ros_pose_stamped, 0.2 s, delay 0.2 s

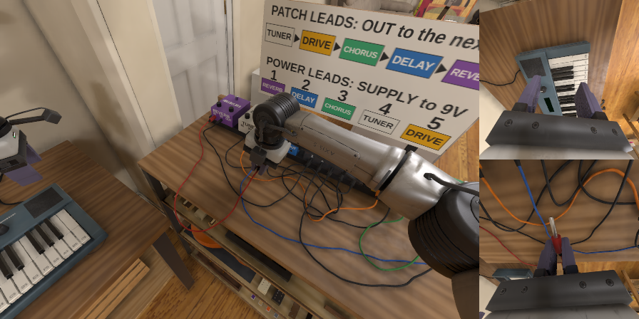R 611 52 93, 4 12 -99, -38 -92 -13, 12. L 430 561 149, 0 0 -100, -67 -74 0, 59. Base. Camera 237 19 515, 66 16 -73, 23 -97 0
right_pose: {position: {x: 0.6108, y: 0.0520, z: 0.0931}, orientation: {x: -0.979, y: 0.192, z: -0.010, w: 0.065}}
right_gripper: {position: 0.0124}
left_pose: {position: {x: 0.4300, y: 0.5612, z: 0.1486}, orientation: {x: 0.933, y: -0.360, z: 0.000, w: 0.000}}
left_gripper: {position: 0.0594}
base: {forward: 0.0000, left: 0.0000, turn_left: 0.000}

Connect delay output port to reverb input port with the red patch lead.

right_pose: {position: {x: 0.6619, y: -0.0084, z: 0.0802}, orientation: {x: -0.971, y: 0.188, z: -0.028, w: 0.144}}
right_gripper: {position: 0.0004}
left_pose: {position: {x: 0.4302, y: 0.5611, z: 0.1485}, orientation: {x: 0.933, y: -0.360, z: 0.000, w: 0.000}}
base: {forward: 0.0000, left: 0.0001, turn_left: 0.000}
